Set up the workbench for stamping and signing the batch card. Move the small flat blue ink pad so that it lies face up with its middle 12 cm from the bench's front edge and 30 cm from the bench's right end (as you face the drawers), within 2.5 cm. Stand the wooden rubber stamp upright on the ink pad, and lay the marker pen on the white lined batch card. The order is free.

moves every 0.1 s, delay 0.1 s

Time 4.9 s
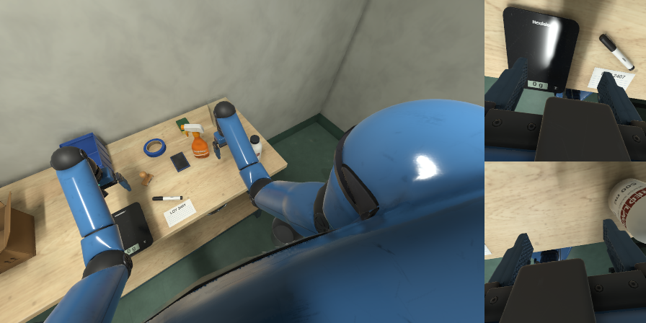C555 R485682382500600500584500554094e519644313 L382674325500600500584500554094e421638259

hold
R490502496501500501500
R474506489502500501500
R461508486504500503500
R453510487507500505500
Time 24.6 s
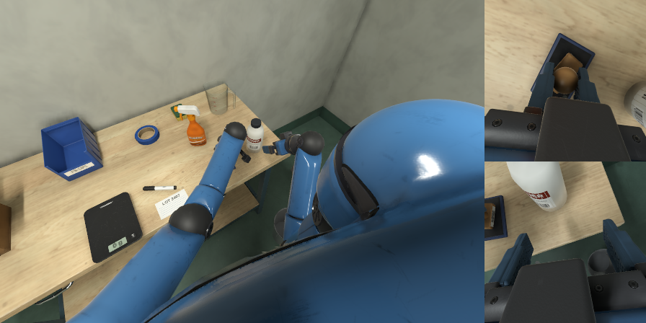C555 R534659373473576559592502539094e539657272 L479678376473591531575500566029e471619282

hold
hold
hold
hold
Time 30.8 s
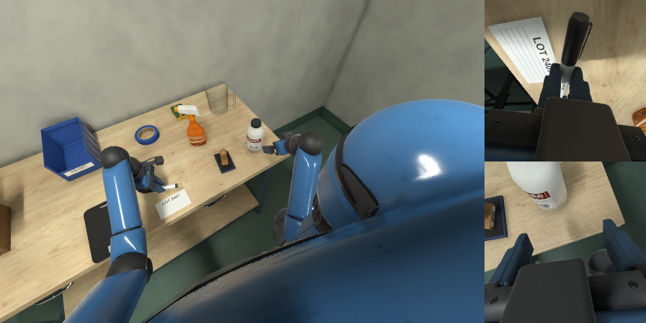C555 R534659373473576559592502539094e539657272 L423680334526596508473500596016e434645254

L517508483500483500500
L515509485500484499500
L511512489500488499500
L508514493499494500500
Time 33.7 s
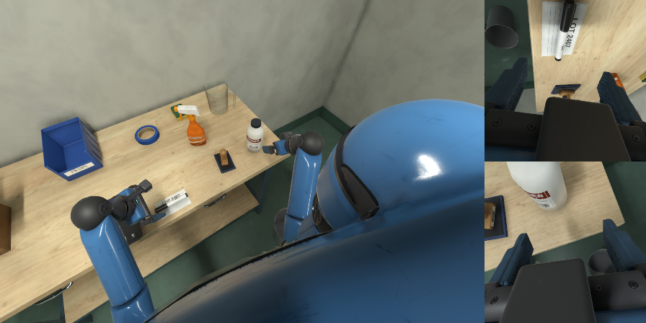C555 R534659373473576559592502539094e540657272 L427663314518587546447469579094e443656225

hold
hold
L500500500
hold
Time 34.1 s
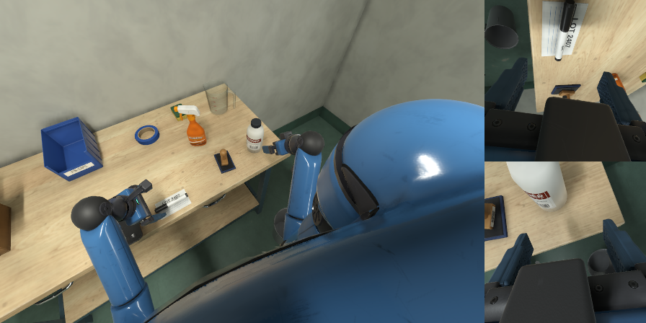C555 R534659373473576559592502539094e540657272 L427663314518587546447469579094e443656226

hold
hold
hold
hold
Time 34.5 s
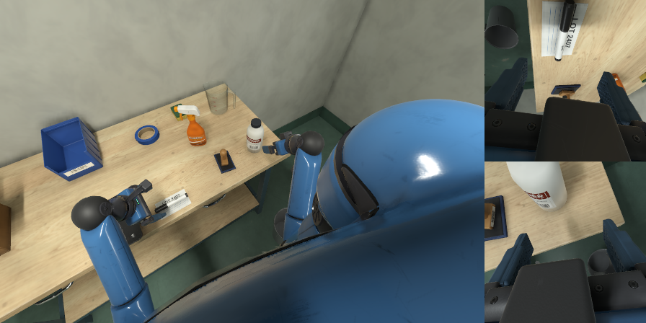C555 R534659373473576559592502539094e540657272 L427663314518587546447469579094e443656225

hold
hold
hold
hold
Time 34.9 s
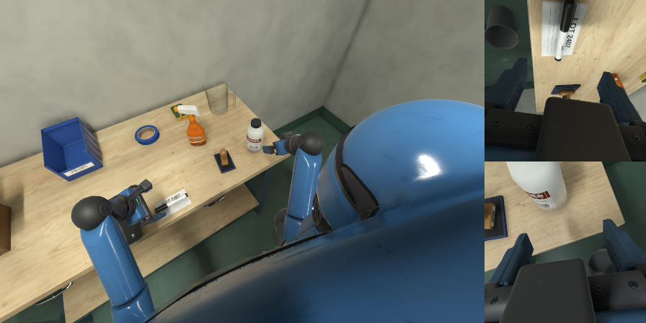C555 R534659373473576559592502539094e540657272 L427663314518587546447469579094e443656225

done
